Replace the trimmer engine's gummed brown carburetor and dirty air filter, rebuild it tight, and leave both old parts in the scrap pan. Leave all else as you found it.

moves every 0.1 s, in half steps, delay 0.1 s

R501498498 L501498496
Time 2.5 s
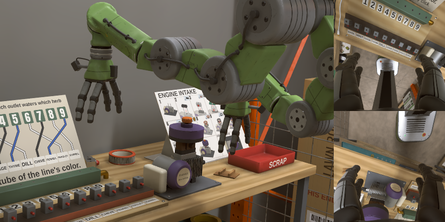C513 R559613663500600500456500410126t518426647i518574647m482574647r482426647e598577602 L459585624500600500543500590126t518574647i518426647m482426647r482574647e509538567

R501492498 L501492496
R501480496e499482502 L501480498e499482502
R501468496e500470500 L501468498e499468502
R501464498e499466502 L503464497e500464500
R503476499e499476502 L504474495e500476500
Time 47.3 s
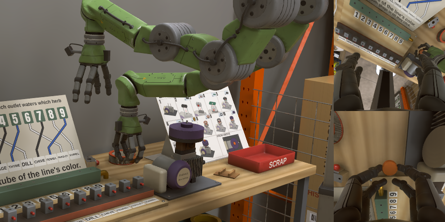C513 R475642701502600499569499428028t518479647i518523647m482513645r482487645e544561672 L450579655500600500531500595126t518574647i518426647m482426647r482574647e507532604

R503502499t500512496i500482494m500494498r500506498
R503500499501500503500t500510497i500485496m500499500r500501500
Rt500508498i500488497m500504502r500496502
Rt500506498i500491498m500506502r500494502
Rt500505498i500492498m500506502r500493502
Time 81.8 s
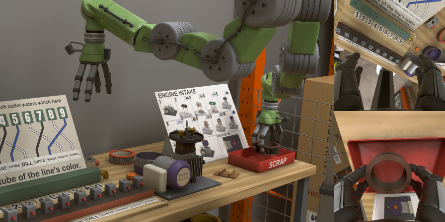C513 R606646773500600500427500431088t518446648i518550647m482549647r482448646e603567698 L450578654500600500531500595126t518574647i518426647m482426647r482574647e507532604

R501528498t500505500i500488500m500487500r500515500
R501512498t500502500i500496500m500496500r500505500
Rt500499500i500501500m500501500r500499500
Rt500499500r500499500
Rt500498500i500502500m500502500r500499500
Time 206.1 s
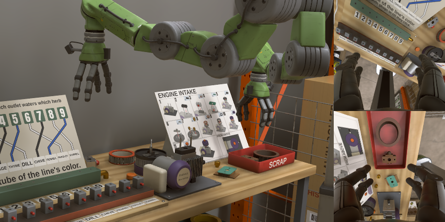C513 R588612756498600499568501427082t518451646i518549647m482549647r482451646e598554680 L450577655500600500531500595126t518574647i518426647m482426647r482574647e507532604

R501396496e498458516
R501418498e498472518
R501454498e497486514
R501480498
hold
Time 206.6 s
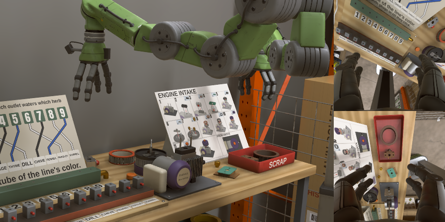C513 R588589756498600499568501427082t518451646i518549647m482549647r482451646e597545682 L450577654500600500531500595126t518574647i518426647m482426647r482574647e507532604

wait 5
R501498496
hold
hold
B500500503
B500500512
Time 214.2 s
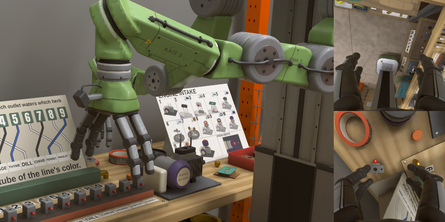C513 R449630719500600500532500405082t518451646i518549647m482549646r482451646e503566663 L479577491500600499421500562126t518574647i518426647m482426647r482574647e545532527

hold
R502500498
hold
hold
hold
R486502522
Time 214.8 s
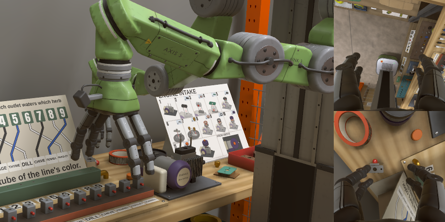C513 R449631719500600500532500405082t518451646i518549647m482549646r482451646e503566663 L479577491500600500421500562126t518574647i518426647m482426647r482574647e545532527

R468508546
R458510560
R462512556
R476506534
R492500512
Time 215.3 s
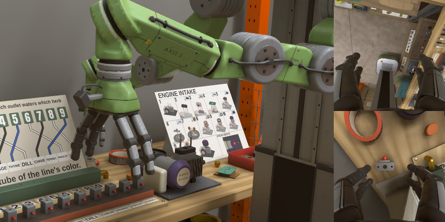C513 R442633729501600499532499405082t518451646i518549647m482549647r482451646e494558674 L479577491500600500421500562126t518574647i518426647m482426647r482574647e545532527

hold
hold
hold
hold
hold
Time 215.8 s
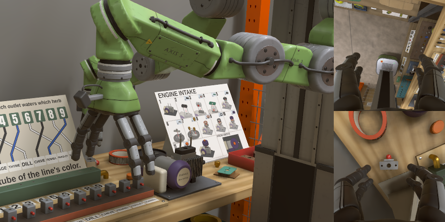C513 R441633730500600500532500405082t518451646i518549647m482549646r482451646e493557675 L479577491500600500421500562126t518574647i518426647m482426647r482574647e545532527

hold
R502498502
hold
hold
hold
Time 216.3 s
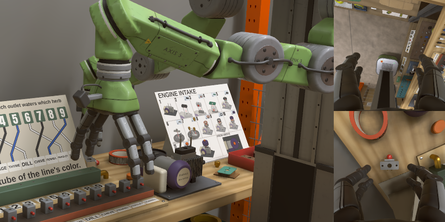C513 R440634731500600500532500405082t518451646i518549647m482549646r482451646e493557675 L479577491500600499421500562126t518574647i518426647m482426647r482574647e545532527

R504502498 L504502500
R502516500e498510502 L504516500e498518500
R502530500e498526502 L504532500e498534500
R502538500e498538500 L504540500e498542500
R504532498e500534500 L502530500e498532500
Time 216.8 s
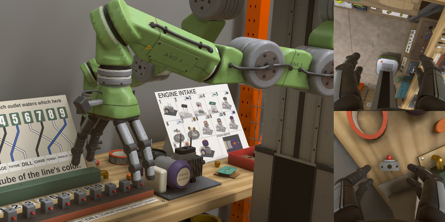C513 R440638731500600500532500405082t518451646i518549647m482549646r482451646e493561676 L479582491500600500421500562126t518574647i518426647m482426647r482574647e545537527

R504516498e500518500 L502516500
hold
hold
hold
hold
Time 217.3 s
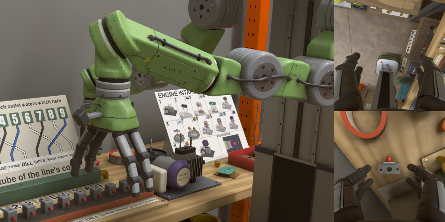C513 R440641730500600500532500405082t518451646i518549647m482549646r482451646e493564675 L479585491500600500421500562126t518574647i518426647m482426647r482574647e545540527

R502508500
R502514500
R502512498
hold
hold
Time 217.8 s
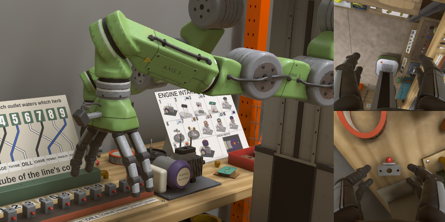C513 R440644730500600500532500405082t518451646i518549647m482549647r482451646e492564676 L479585491500600500421500562126t518574647i518426647m482426647r482574647e545540527

hold
hold
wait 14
R504494500
R504492500
hold
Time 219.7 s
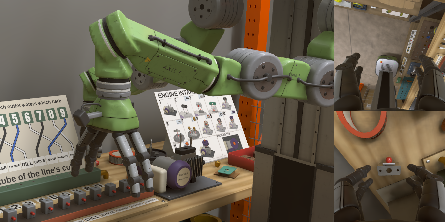C513 R440643730500600500532500405082t518451646i518549647m482549646r482451646e493564676 L479585491500600500421500562126t518574647i518426647m482426647r482574647e545540527

hold
R504502498
R502522498
R502544500
R500548500
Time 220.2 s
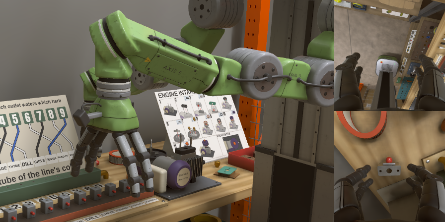C513 R440646730500600500532500405082t518451646i518549647m482549646r482451646e491563677 L479585491500600500421500562126t518574647i518426647m482426647r482574647e545540527

R502540500
R502522500
hold
hold
Rt500504500i500497500m500497500r500503500
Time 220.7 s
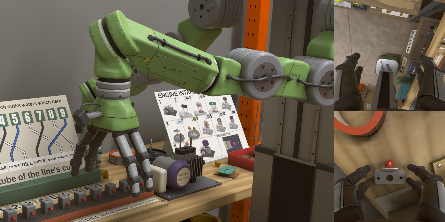C513 R440653731500600500532500405082t518451646i518549647m482549646r482451646e490562679 L479585491500600500421500562126t518574647i518426647m482426647r482574647e545540527

R504498498t500509500i500492500m500491500r500509500
Rt500512500i500488500m500488500r500512500
Rt500510500i500488500m500488500r500512500
Rt500511500i500488500m500488500r500512500
Rt500511500i500488500m500501500r500499500
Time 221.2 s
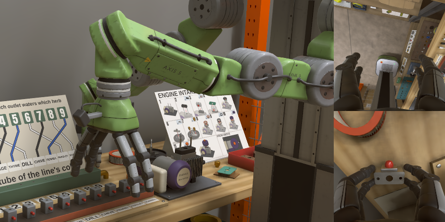C513 R440654730500600500532500405060t518463646i518538647m482539647r482461647e490562678 L479585491500600500421500562126t518574647i518426647m482426647r482574647e545540527

Rt499500500i500496500m500499500r500501500
Rt500503499i500494499m500491499r500509499
Rt500507498i500489497m500481497r500518497
Rt500513497i500483495m500476495r500523495
Ri500486496
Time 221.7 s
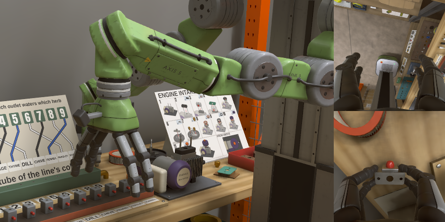C513 R440654730500600500532500405040t519470646i518526646m482538647r482463647e490562678 L479585491500600500421500562126t518574647i518426647m482426647r482574647e545540527

Ri500488496
Rt500504498
hold
Rt500504499
L504498500
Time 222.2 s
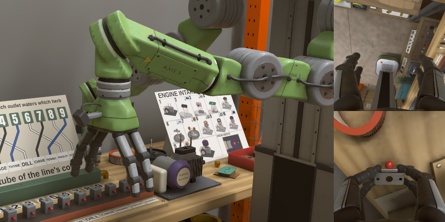C513 R440654730500600500532500405032t519476644i518524645m482537646r482462647e490562678 L479585491500600500421500562126t518574647i518426647m482426647r482574647e545540527

R504486498e500488500 L504488500e498490500
R504470498e500474500 L504474500e498474500
R502458500e498460502 L504462500e498462500
R504460500e498460502 L506464500e498464500
R504474500e498472502 L504476500
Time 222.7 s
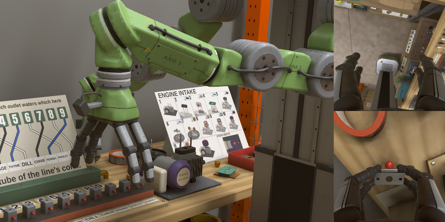C513 R440648730500600500532500405032t519476645i518524645m482537647r482462647e490558678 L479580491500600500421500562126t518574647i518426647m482426647r482574647e545535527

Re498486502
hold
hold
hold
R504492498
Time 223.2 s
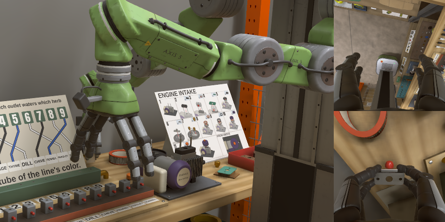C513 R440646730500600500532500405032t519476645i518524645m482537647r482462647e490555678 L479578491500600500421500562126t518574647i518426647m482426647r482574647e545532527

R506472496
R510452490 L506498500
R522436468
R536430444500498500500
R542432424
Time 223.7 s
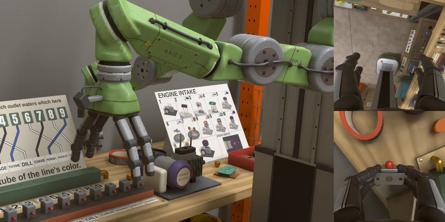C513 R443637726500600500532500405032t519476645i518524645m482537647r482462647e495560673 L479578491500600499421500562126t518574647i518426647m482426647r482574647e545532527

R542438416
R536446412
R530452410498498498500
R524456406
R518456402
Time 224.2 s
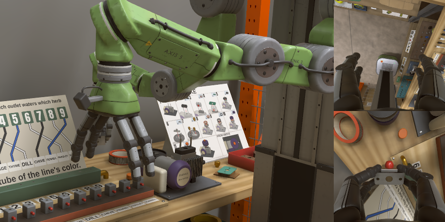C513 R452621702499600501534502406032t519476645i518524645m482537647r482462647e511569652 L479578491500600500421500562126t518574647i518426647m482426647r482574647e545532527

R510460400496498498500
R504462398
R496468396498498500500
R490472398
R488482414
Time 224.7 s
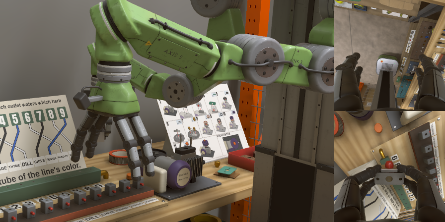C513 R452613679499600501535501406032t519476645i518524645m482537647r482462647e517569642 L479578491500600500421500562126t518574647i518426647m482426647r482574647e545532527

R488488436
R492496464
hold
hold
R504496500498498500500
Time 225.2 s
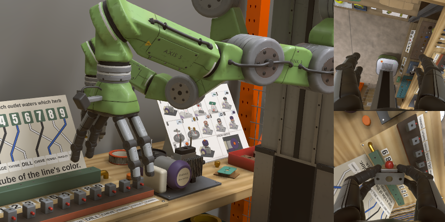C513 R450611668500600501535501406032t519476645i518524645m482537647r482462647e518569638 L479578491500600500421500562126t518574647i518426647m482426647r482574647e545532527

R504496500
hold
hold
B500501493
Rt499504499i501490497m501479495r501523495 B499503481
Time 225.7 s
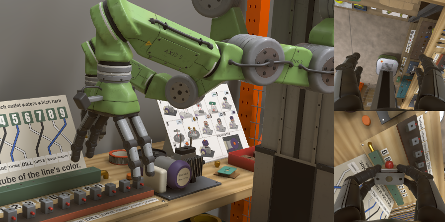C513 R450611668500600500536500407032t519476645i518524645m482537647r482462647e518569638 L479578491500600500421500562126t518574647i518426647m482426647r482574647e545532527

B498505466
B497507454
B497509442
B497510433
B497511426
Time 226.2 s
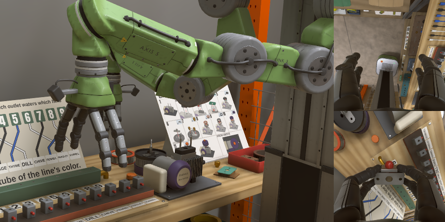C513 R466611689500600500519500402032t519476645i518524645m482537646r482462647e528569647 L463578510500600500434500575126t518574647i518426647m482426647r482574647e535532533

B496512422
B496512420
B496512421
B497511425
B497510432
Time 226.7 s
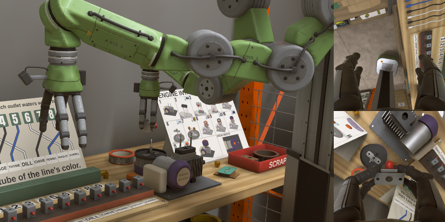C513 R498611714500600500491500400032t519476645i518524645m482537646r482462647e546569658 L446578543500600499457500590126t518574647i518426647m482426647r482574647e522532546

B497509441
Ri501490497m501479495r501523495 B498507452
Ri501490497m501479495r501523495 B498505465
Ri501490497m501479495r501523495 B499503480
Ri501490497m501479495r501523495 B499501491
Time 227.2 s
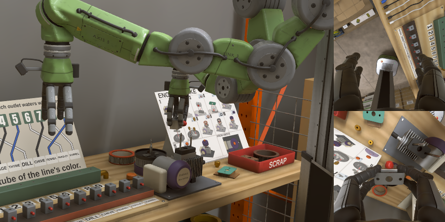C513 R518611725499600500476500403032t519476645i518524645m482537646r482462647e557569661 L441578563500600499471501596126t518574647i518426647m482426647r482574647e516532555

Ri501490497m501479495r501523495 B500500489
Ri501490497m501479495r501523495 B499500478
Ri501490497m501479495r501523495 B499501463
Ri501490497m501479495r501523495 B498501450
Ri501490497m501479495r501523495 B498502439
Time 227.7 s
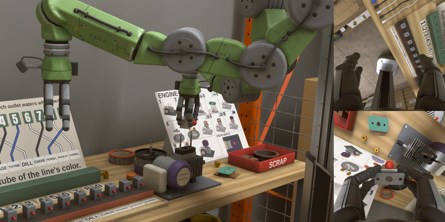C513 R531611731500600500466500406032t519476645i518524645m482537646r482462647e564569664 L438578578500600500481500598126t518574647i518426647m482426647r482574647e512532563

Ri501490497m501479495r501523495 B497502430
Ri501490497m501479495r501523495 B497502424
Ri501490497m501479495r501523495 B497501421
Ri501490497m501479495r501523495 B497501421
Ri501490497m501479495r501523495 B497502423
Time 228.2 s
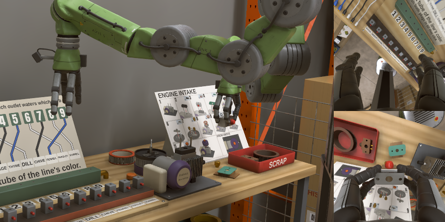C513 R565611742500600500445500416032t519476645i518524645m482537646r482462647e579569668 L439578615500600500504500600126t518574647i518426647m482426647r482574647e508532580

Ri501490498m501479496r501523495 B497502427
Ri501490498m501479496r501523495 B498501435
Ri501490497m501479495r501523495 B498501445
Ri501490497m501479495r501523495 B498501457
Ri501490497m501479495r501523495 B499501471
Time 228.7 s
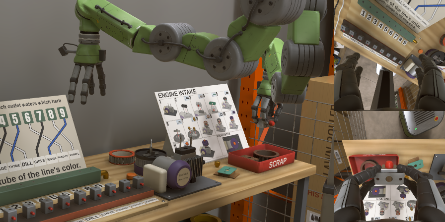C513 R602611744499600500426500432032t519476645i518524645m482537646r482462647e600569669 L449578652500600500529501596126t518574647i518426647m482426647r482574647e507532603

Ri501491497m501479495r501523495 B500500485
Ri501491497m501479495r501523495
Ri501491497m501479495r501523495
Ri501491497m502479495r502523495
Ri502491498m502479496r502523495
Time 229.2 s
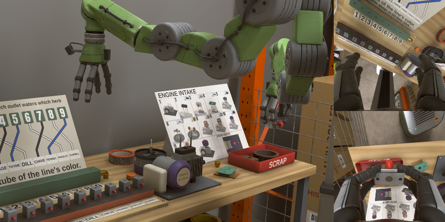C513 R606611743500600500425500434033t519476645i518524645m482537646r482462647e602569669 L450578655500600500531500595126t518574647i518426647m482426647r482574647e507532606

Ri502491498m502479496r502523495
Ri502491498m502479496r502523495
Ri502490497m502479495r502523495
Ri502490497m502479495r502523495
Ri502490497m502479495r502523495
Ri502490497m502479495r502523495
R493496495i502491497m502479495r502523495
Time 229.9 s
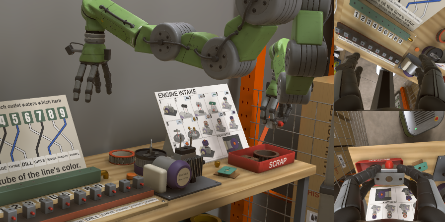C513 R606611744500600500425500434033t519476645i518524645m482537646r482462647e602569669 L450578655500600500531500595126t518574647i518426647m482426647r482574647e507532605

R470492489i502491498m502479496r502523495
R441486481i502491498m502479496r502523495
R414482473502498501500i502491498m502479496r502523495
R398480465i502490497m502479495r502523495
R390482458i502490497m502479495r502523495e484494479
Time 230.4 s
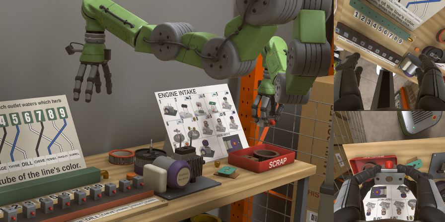C513 R595609741500600501425500434033t519476645i518524645m482537646r482462647e600569666 L450578655500600500531500595126t518574647i518426647m482426647r482574647e507532605

R391484454499498502500i502490497m502479495r502523495e487486478
R392486450501496503500i502491497m502479495r502523495e489484479
R396486447i502491497m502479495r502523495e488492485
R397486444501498503500i502491498m502479496r502523495e490492486
R399488438i502491498m502479496r502523495e489490490
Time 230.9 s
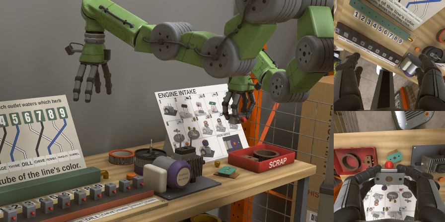C513 R568606729500600502426501432033t519476645i518524645m482537646r482462647e596567660 L450578655500600500531500595126t518574647i518426647m482426647r482574647e507532605

R399490432501498503500i502491498m502479496r502523495
R402490430i502490497m502479495r502523495e485494495
R405492427499496502500i502490497m502479495r502523495e484492496
R411494423499496502500i502490497m502479495r502523495
R412496419i502491497m502479495r502523495
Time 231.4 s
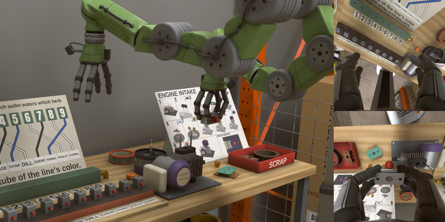C513 R542603713500600503427502431033t519476645i518524645m482537646r482462647e593565658 L450578655500600500531500595126t518574647i518426647m482426647r482574647e507532605

R420500422501498503500i502491498m502479496r502523495
R440510438i502491498m502479496r502523495
R462514459i502491498m502479496r502523495
R482512479i502490497m502479495r502523495
R495502492i502490497m502479495r502523495
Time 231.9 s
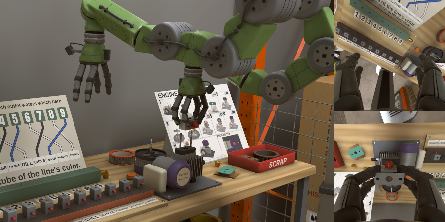C513 R525605697500600504429503430033t519476645i518524645m482537646r482462647e589567657 L450578655500600500531500595126t518574647i518426647m482426647r482574647e507532605

R501500496i502490497m502479495r502523495
Ri502491497m502479495r502523495
Ri502491498m502479496r502523495
Ri502491498m502479496r502523495
Ri502491498m502479496r502523495
Ri502490497m502479495r502523495
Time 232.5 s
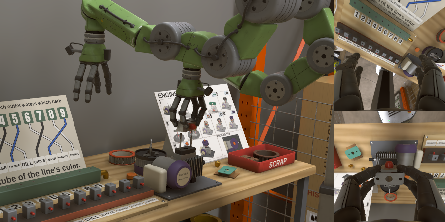C513 R524606695499600504429502430033t519476645i518524645m482537646r482462647e589568657 L450578655500600500531500595126t518574647i518426647m482426647r482574647e507532605

Ri502490497m502479495r502523495
Ri502490497m502479495r502523495
Ri502491497m502479495r502523495
Ri502491498m502479496r502523495
R503498499i502491498m502479496r502523495
Ri502491498m502479496r502523495
Ri502490497m502479495r502523495
Ri502490497m502479495r502523495
Ri502490497m502479495r502523495
Ri502491497m502479495r502523495
R501502503i502491498m502479496r502523495
R502510507i502491498m502479496r502523495
R502514507i502491498m502479496r502523495
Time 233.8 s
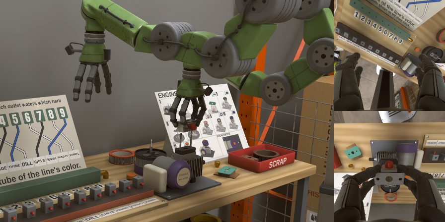C513 R524607696499600504429502430033t519476645i518524645m482537646r482462647e589568657 L450578655500600500531500595126t518574647i518426647m482426647r482574647e507532605

R503514503i502490497m502479495r502523495
R502508501i502490497m502479495r502523495
Ri502490497m502479495r502523495
Ri502491497m502479495r502523495
Ri502491498m502479496r502523495
Ri502491498m502479496r502523495
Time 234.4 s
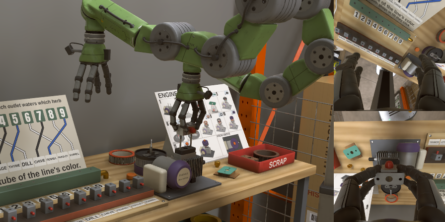C513 R524609697499600504429502430033t519476645i518524645m482537646r482462647e589569657 L450578655500600500531500595126t518574647i518426647m482426647r482574647e507532605

R501510498i502491498m502479496r502523495
R501526498i502490497m502479495r502523495
R503540499i502490497m502479495r502523495
R503546497i502490497m502479495r502523495
R503546497i502491497m502479495r502523495
R501538498t499503499i502492498m502481496r502521496
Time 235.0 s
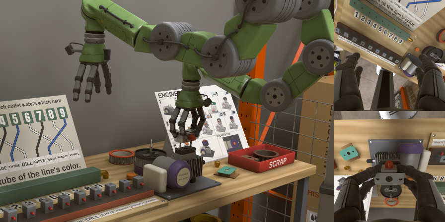C513 R524617697499600504429502430033t519476645i518524645m482537646r482462647e589573657 L450578655500600500531500595126t518574647i518426647m482426647r482574647e507532605

R503522499t500501500i501496499m501491499r501510499
Rt500499500i500501500m500501500r500500501
R503500497r500499500
Rt500498500i500502500m500502500r500499500
Rt500497500i500502500m500502500r500499499
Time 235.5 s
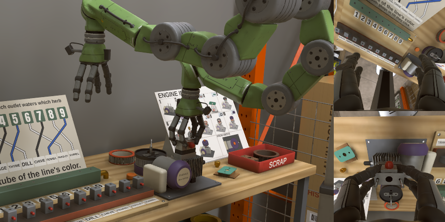C513 R524622697499600504429502430035t519475645i518525645m482538646r482460647e590575656 L450578655500600500531500595126t518574647i518426647m482426647r482574647e507532605

R501500498t500496500i500504500m500504500r500497499
Rt500484501i500514501m500509500r500491499
Rt499476501i500519501m500513500r500486500
Rt499483501i500517501m500509500r500490500
Rt500494500m500503500r500497500
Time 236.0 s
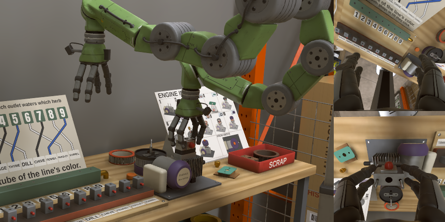C513 R524623697499600504429502430070t519454646i518541646m482549647r482449647e590575656 L450578655500600500531500595126t518574647i518426647m482426647r482574647e507532605

Rm500498500r500502500
Rm500497500r500504500
Rm500497500r500505500
hold
Rr500502500
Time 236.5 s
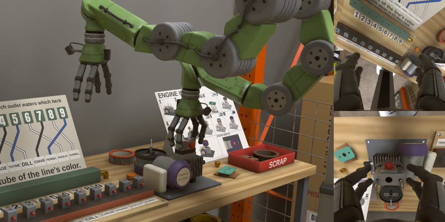C513 R524623697499600504429502430078t519453646i518547646m482548647r482451646e590575656 L450578655500600500531500595126t518574647i518426647m482426647r482574647e507532605

hold
hold
R501480498
R501454498
R504422501500498500500
R508400503501496498500t500498500i500502500m500501500r500499500
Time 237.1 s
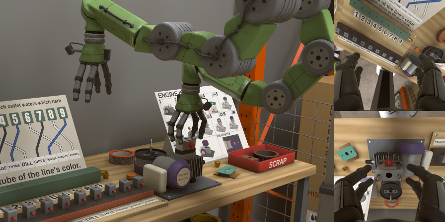C513 R524614697498600504429502430078t519453646i518547646m482548647r482452646e589572657 L450578655500600500531500595126t518574647i518426647m482426647r482574647e507532605

R524406515499492497500t500493500i500508500m500507500r500493500e495438507
R546432532499490497500t500492500i500508500m500508500r500492500e512436502
R570472549499486497500r500494500e525454496
R583506560499486497500
R586538563499486497500
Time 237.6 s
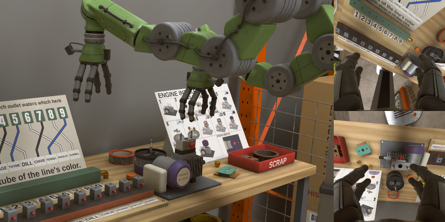C513 R534600705499600503435502424094t519445646i518555647m482555647r482445647e592561657 L450578655500600500531500595126t518574647i518426647m482426647r482574647e507532605

R580556561499486497500
R576568555499486497500
R569574551501486498500
R563584544500486500500
R556592539500486500500
